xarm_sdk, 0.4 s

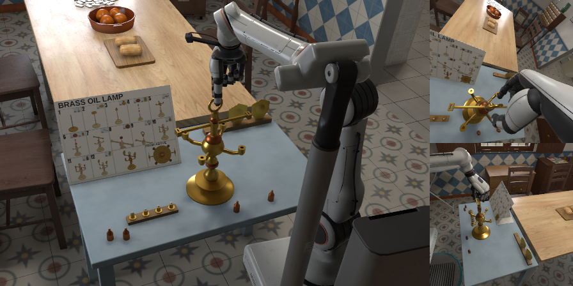R 553 176 1147, -23 8 -97, 93 -29 -24, 26, tips 21 34 176, 30 101 179, 2 61 104, -14 57 94, -30 56 84. Camera -686 578 1975, 75 -24 -62, -27 -96 5
arm.set_servo_cartesian([553.1, 175.6, 1146.9, -166.0, -0.3, 72.6])
arm.set_gripper_position(162)
arm.move_thumb(21.4, 34.0, 176.4)
arm.move_index(29.7, 101.2, 178.8)
arm.move_middle(2.1, 61.4, 104.4)
arm.move_ring(-14.0, 57.0, 94.0)
arm.move_little(-30.3, 55.6, 84.3)

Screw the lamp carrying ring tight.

arm.set_servo_cartesian([553.1, 175.4, 1128.2, -165.9, -0.2, 72.7])
arm.set_gripper_position(159)
arm.move_thumb(20.8, 33.7, 176.4)
arm.move_index(29.2, 99.2, 178.3)
arm.move_middle(1.6, 61.5, 104.7)
arm.move_ring(-13.9, 56.9, 93.9)
arm.move_little(-29.9, 55.7, 84.3)
